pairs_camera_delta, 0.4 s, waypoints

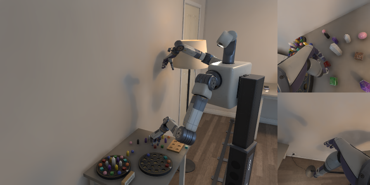R 258 -218 1738, 2 95 30, -66 -21 72, 96, tips 15 -12 123, 21 106 124, 4 106 125, -13 107 122, -28 104 102. L 129 410 1547, 2 96 29, 100 -2 -1, 14, tips 15 -26 124, 15 -67 126, 7 -44 74, -10 -40 66, -21 -39 59. Camera 886, -2 -95 -30

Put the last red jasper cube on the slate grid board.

R: position x=+0 y=+0 z=+0 | L: position x=+0 y=+9 z=+3 grip=-6 thumb thumb_x=+1 thumb_y=-5 thumb_z=+0 index index_x=+0 index_y=+7 index_z=+0 middle middle_x=+0 middle_y=+0 middle_z=+0 ring ring_x=+0 ring_y=+0 ring_z=-1 little little_x=+0 little_y=+0 little_z=+0
